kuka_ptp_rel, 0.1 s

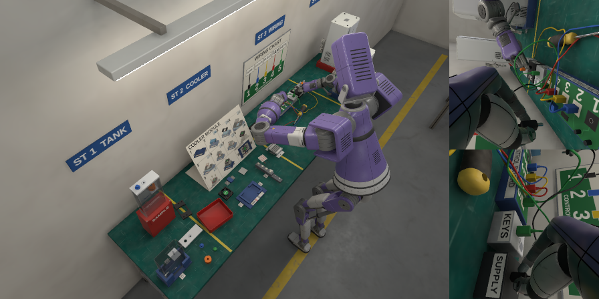R joints 42 54 -30 70 -61 32 52, 580 -391 60, 72 -15 -68, 29 95 10, 1, tips 14 35 124, 16 58 125, 7 45 63, -10 43 56. L joints 88 24 -86 92 51 -28 -38, 561 -94 154, 70 -17 -70, 19 98 -5, 0, tips 15 -36 124, 16 -57 125, 7 -45 63, -10 -43 55. Torso joints 465. Base. Camera -312 1105 1454, 47 -42 -78, -67 -75 -1

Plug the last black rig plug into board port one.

R: PTP_REL {A1 0.51, A2 0.59, A3 -0.70, A4 0.52, A5 -0.85, A6 0.32, A7 0.38}
R: GRIP(2.0)
R: SET_thumb({thumb_x -0.2, thumb_y -1.0, thumb_z 0.0})
L: PTP_REL {A1 -0.05, A2 0.05, A3 0.04, A4 0.11, A5 -0.12, A6 -0.04, A7 0.08}
L: GRIP(0.0)
